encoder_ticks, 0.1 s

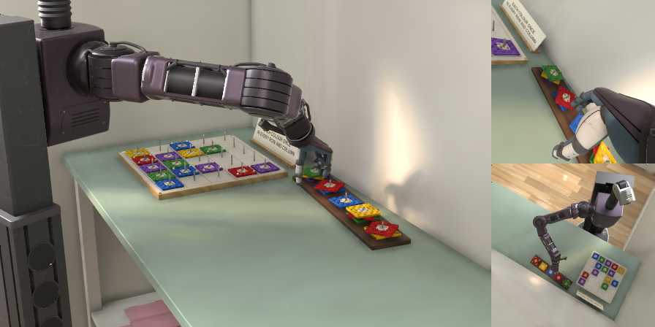R joints 89 70 -113 107 47 -42 61, 500 -302 79, 0 1 -100, 100 -1 0, 69, tips 13 -1 104, 20 80 105, 5 80 105, -8 34 55, -18 33 50. Torso joints 669. Base. Camera -774 -1384 717, 66 67 -34, 71 -70 -1
3056,2841,759,3269,2585,1568,2745,69,13,-1,104,20,80,105,5,80,105,-8,34,55,-18,33,50,669,0,0,2048

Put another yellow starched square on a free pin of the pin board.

3075,2877,741,3207,2614,1581,2738,69,13,-1,104,20,81,105,5,80,105,-8,34,55,-18,33,50,668,0,0,2048
